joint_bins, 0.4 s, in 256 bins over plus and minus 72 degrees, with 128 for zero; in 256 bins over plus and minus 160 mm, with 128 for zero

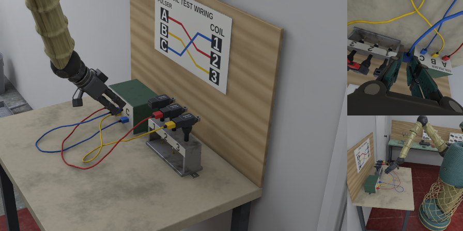R joints 134 10 11 109 -120 -30 131, 846 -252 163, 61 -24 -76, 37 93 0, 21. Torso joints 679. Camera -254 -1248 961, 71 50 -49, 58 -81 2

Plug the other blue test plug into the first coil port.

134 136 119 129 124 135 122 0 128
